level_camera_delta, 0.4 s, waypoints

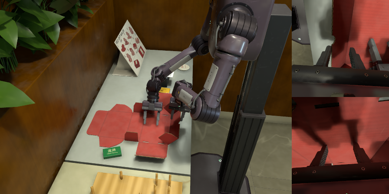R 15 1009 1096, -9 86 -50, 99 0 -17, 60. L 155 956 1075, -11 99 6, -98 -12 16, 43. Base. Camera 1027, -1 60 80, 100 2 0

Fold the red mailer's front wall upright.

R502510500501499500501 L497484500514502503499 B500500500
